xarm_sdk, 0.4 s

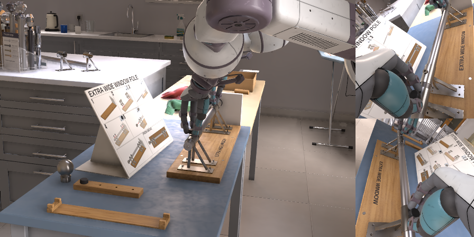R 702 -299 144, 1 5 -100, 24 97 5, 14, tips 21 41 153, 34 75 154, 9 75 154. L 610 135 144, 5 -3 -100, -76 65 -6, 14, tips 22 -40 152, 34 -74 154, 9 -76 154. Base. Camera 93 1379 533, 40 -88 -26, -91 -42 3
right.set_servo_cartesian([702.0, -299.2, 143.9, 177.1, -0.2, 166.3])
right.set_gripper_position(100)
right.move_thumb(20.5, 40.5, 152.7)
right.move_index(33.7, 75.4, 153.8)
right.move_middle(8.7, 74.6, 154.1)
left.set_servo_cartesian([609.7, 134.6, 144.4, -176.6, 0.8, -130.7])
left.set_gripper_position(101)
left.move_thumb(21.6, -40.4, 152.5)
left.move_index(34.0, -74.4, 154.1)
left.move_middle(8.6, -75.6, 154.2)
base.move(0.0, 0.0, 0.0)

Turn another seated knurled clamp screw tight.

right.set_servo_cartesian([700.7, -299.2, 144.0, 176.5, 0.1, 137.9])
right.set_gripper_position(0)
right.move_thumb(22.4, 52.7, 149.0)
right.move_index(32.8, 70.2, 152.2)
right.move_middle(8.4, 68.7, 151.7)
left.set_servo_cartesian([610.5, 134.3, 144.2, -176.0, 0.3, -149.3])
left.set_gripper_position(4)
left.move_thumb(21.3, -51.4, 149.5)
left.move_index(32.9, -69.1, 152.7)
left.move_middle(8.4, -69.6, 151.9)
base.move(-0.1, 0.1, 0.0)
